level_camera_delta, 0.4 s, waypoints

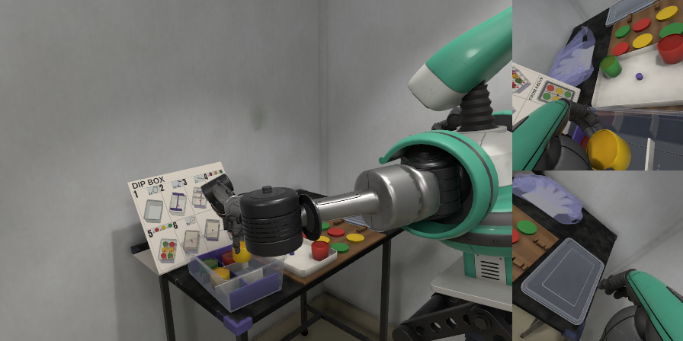R 560 342 1238, 0 100 1, -66 -1 75, 96, tips 15 -12 123, 21 106 124, 4 106 125, -13 107 122, -28 104 102. L -67 446 937, 0 100 -1, -25 -1 -97, 47, tips 15 -16 124, 24 -78 126, 6 -77 125, -11 -43 56, -22 -42 51. Base. Camera 1341, -1 24 97, 100 5 0

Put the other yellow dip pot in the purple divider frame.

R500500500t500500500i500500500m500500500r500500500l500500500 L500555500501500501486t501486498i499509499m500507499r500500500l501501500 B500500500
